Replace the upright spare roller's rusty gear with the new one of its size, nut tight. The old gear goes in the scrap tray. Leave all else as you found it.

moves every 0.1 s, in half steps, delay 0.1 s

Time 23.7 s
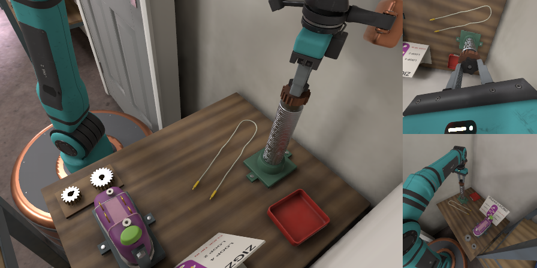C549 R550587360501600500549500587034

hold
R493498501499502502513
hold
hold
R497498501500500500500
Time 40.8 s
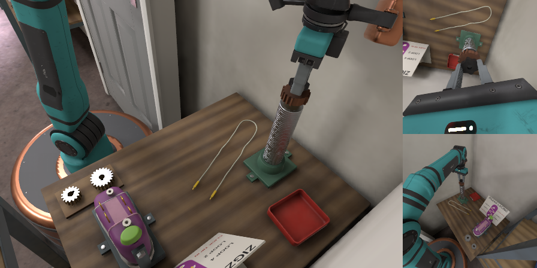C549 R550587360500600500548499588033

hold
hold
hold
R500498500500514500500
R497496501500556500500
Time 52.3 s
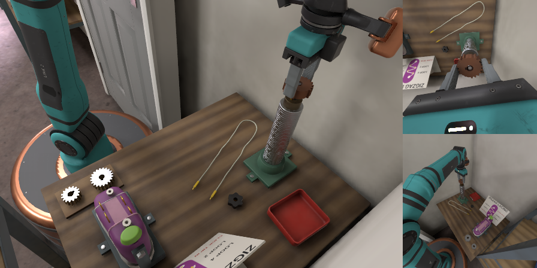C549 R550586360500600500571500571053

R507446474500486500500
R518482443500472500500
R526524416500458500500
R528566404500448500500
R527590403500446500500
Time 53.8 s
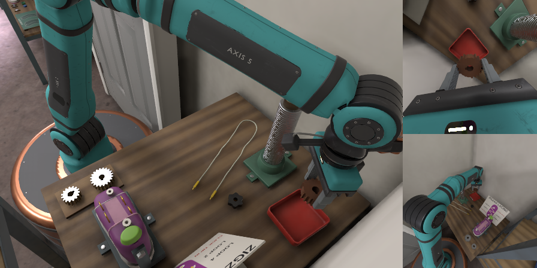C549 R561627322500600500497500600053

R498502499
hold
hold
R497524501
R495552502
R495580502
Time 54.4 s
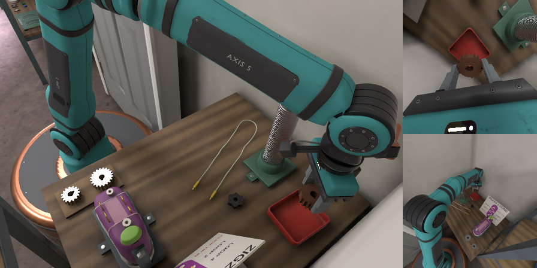C549 R561631322500600500496500600053

R493588501
R495580502
R495570502
R496556500
R497548501
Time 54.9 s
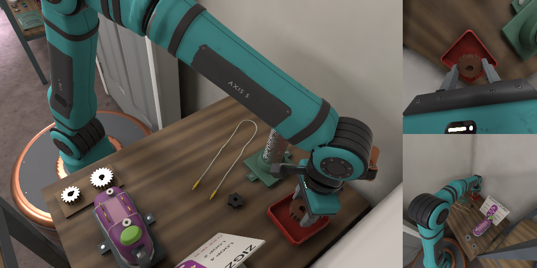C549 R560648322500600500496500600053

R497530501
hold
hold
hold
hold
R498496499500500500510
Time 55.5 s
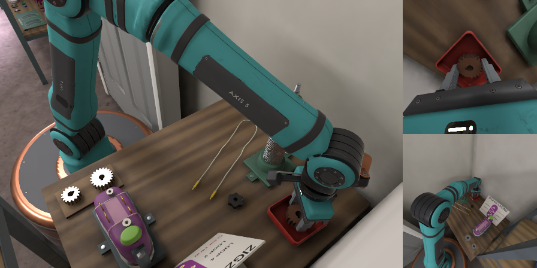C549 R560654322500600500496500600053

R498496499500500500508
hold
hold
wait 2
R497474501
R495452502
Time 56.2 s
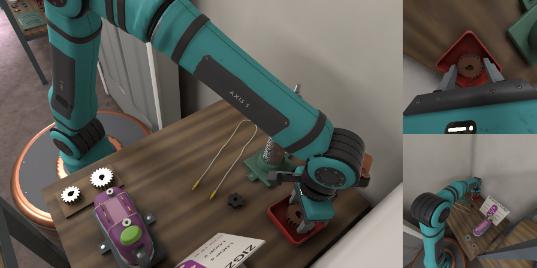C549 R560654322500600500496500600061

R477434508500508500500
R455434516500518500500
R423446528500530500500
R395458540500540500503
R376470546500548500500
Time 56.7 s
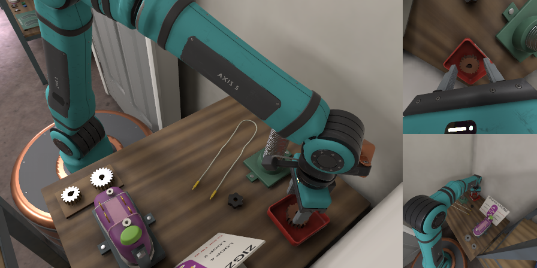C549 R554643324500600500505500600061

R367476550500552500500
R364480551500554500500
R364480551500554500500
R364480551500552500500
R366480551500552500500
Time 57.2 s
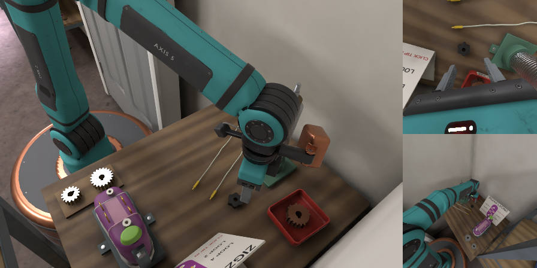C549 R528638334501600500540500592064

R366480551501552503500
R364480551501554503503
R364480551501554503500
R364480551500552500500
R364482551500548500500
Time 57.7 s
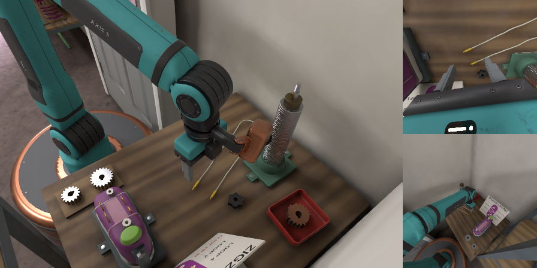C549 R500635344500600500572500570067

R363484545500542500500
R361490535
R359494523499506502500
R358504504499474502500
R361512487499448502500
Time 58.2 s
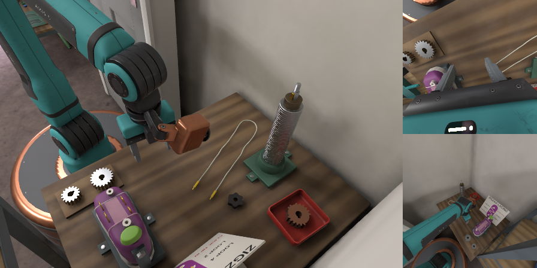C549 R471632352501600500587499549067

R370524471499426502500
R383532463499416502500
R411542467499426502500
R441544474499446502500
R468534487499470502500
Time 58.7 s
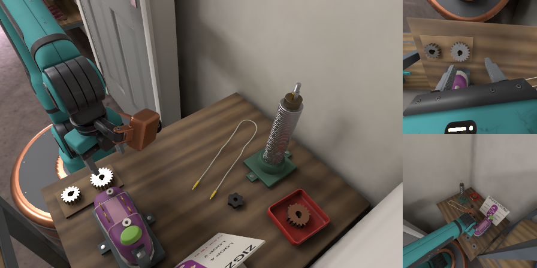C549 R446637347501600500557499582067

R486518492
hold
hold
hold
hold
hold
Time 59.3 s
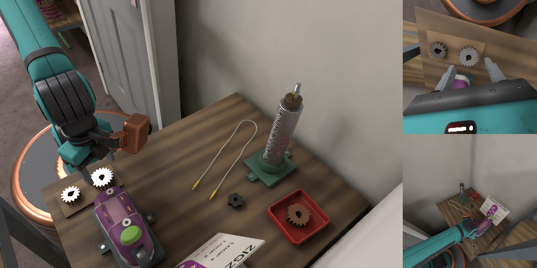C549 R442642345500600500545500589067

hold
R502500501
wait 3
R492522502
R486544504
R486560504
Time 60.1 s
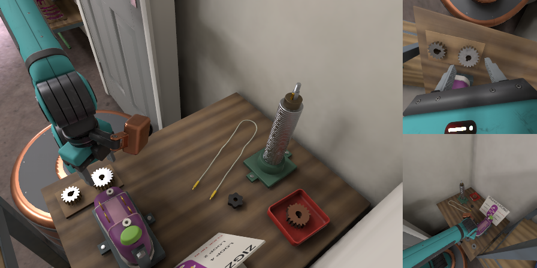C549 R441644345500600500545500589067

R492556502
R496540503
hold
hold
hold
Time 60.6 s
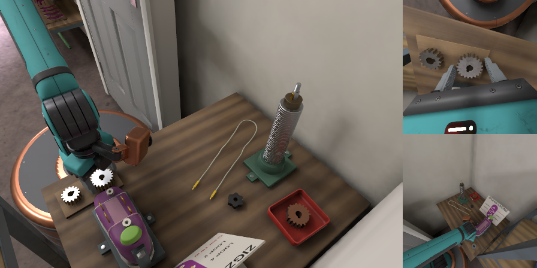C549 R440653346500600500545500589067

R500498500
hold
R500498500500500500460
R499498502500500500460
R499498502500500500460
R499498502500500500490
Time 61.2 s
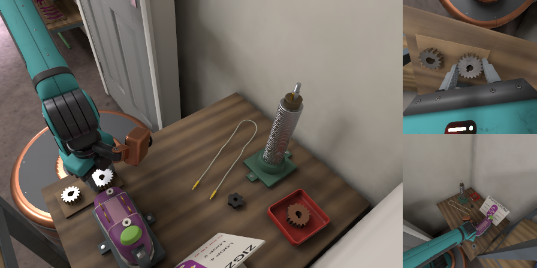C549 R440653345500600500545500589054

R499498502500500500490
R499498502500500500490
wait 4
R500474500
R502450501
R510424506500506500500
R524410514500512500500
R549404523500524500500
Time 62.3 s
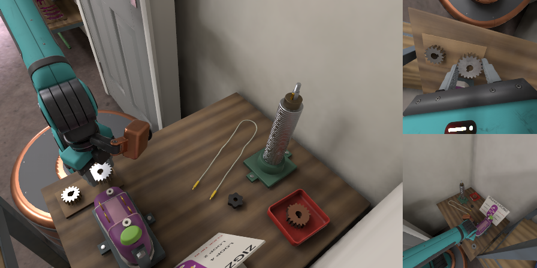C549 R441645346500600500547500588054

R572400531500532500500
R589402538500540500500
R598402541500544500500
R606404540501546498500
R609406538501546498500
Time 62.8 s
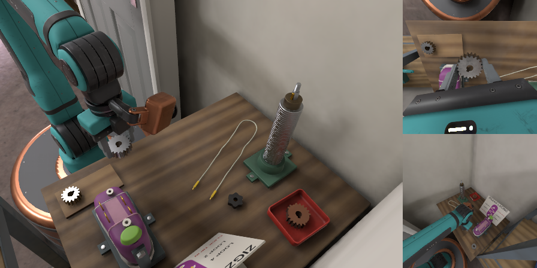C549 R457625353499600499567501574054

R615410532501544498500
R619416525501542498500
R625422517501540498500
R629426510501540498500
R632430505500538500500
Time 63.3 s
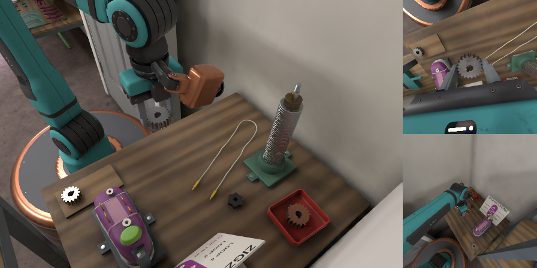C549 R481608358500600500587500550054

R633434503500538500500
R633436503500538500500
R633436503501538498500
R633434503501536498500
R632434502501536498500
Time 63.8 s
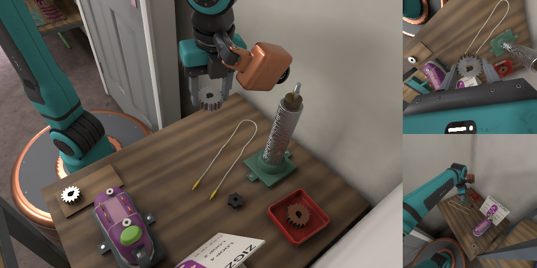C549 R509594359500600500597500524054

R632434502500536500500
R632436502500536500500
R630438501500536500500
R624444503501536498500
R604466503501530498500
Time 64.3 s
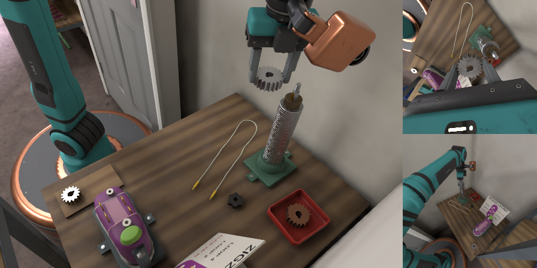C549 R537582360499600500600501498054

R577488502501522498500
R543502501
R516502500500506500500
hold
hold
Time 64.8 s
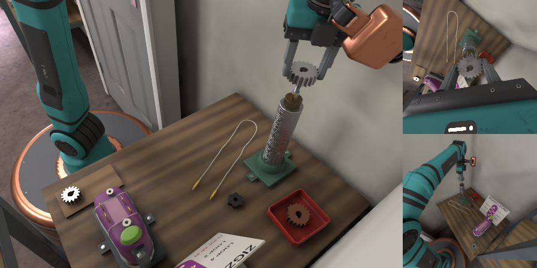C549 R550580360500600500599500486054

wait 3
R496494500
hold
hold
R497506498
R495516497498502499500
R495524497
R496526500
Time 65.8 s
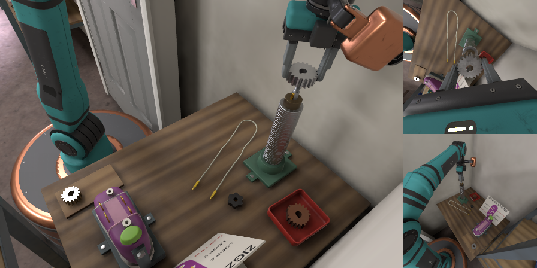C549 R550581360500600500599500485054

R497526501
R497526501
R498526499
R497526501
R497526501
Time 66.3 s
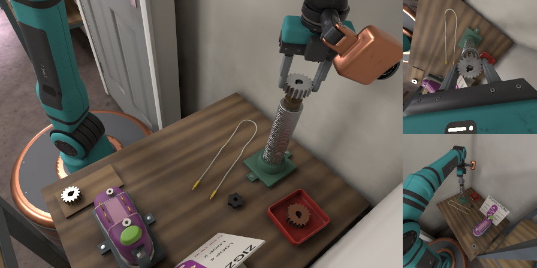C549 R550588360500600499599500484054

R496524500
R496516500
hold
hold
hold
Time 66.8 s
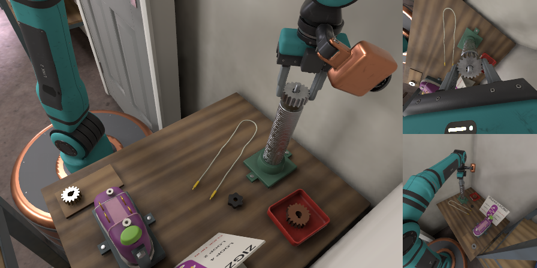C549 R550592360500600499599500484054

R496498500502500501511
hold
hold
R498498499500500500500
hold
hold
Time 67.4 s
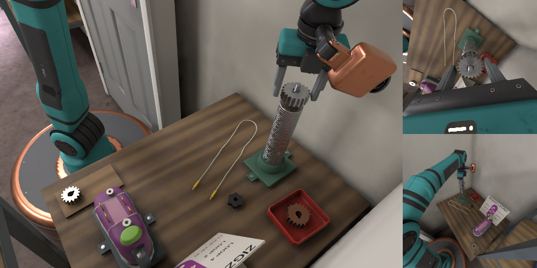C549 R550593360500600500599500484065

hold
R497474501
R496450500
R492428493
R486430481500496500493
R471464449500492500500
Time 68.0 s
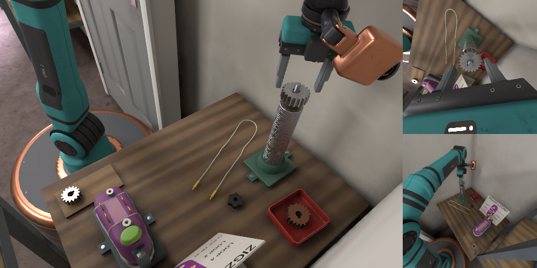C549 R549585359500600500599500485061

R454508422500486500496
R444554407500480500500
R439582411500476500500
R441604426498472499500
R442618443498470499500
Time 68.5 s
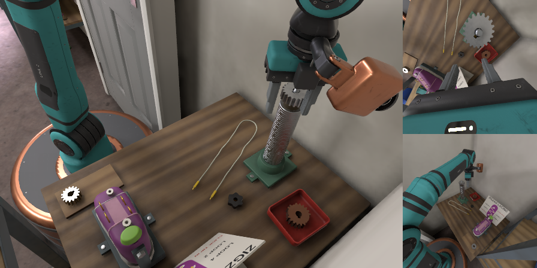C549 R541591343500600500600500497054

R447628459498470499500
R450634470500468500500
R454636476500468500500
R454636479500468500500
R457634483498470499500
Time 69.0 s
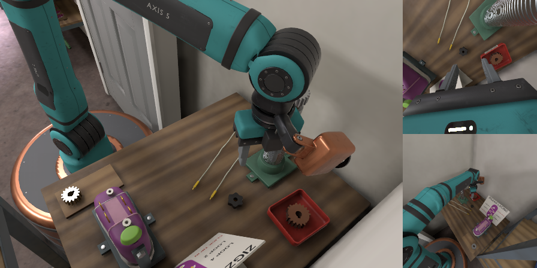C549 R531619335500600501598500520054

R460630482498472499500
R468612487498478499500
R479588493500486500500
R488554498
hold
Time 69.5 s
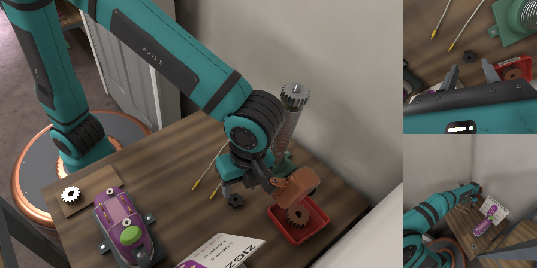C549 R524643332500600500593500536054

hold
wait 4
R500498500
hold
hold
R500520500
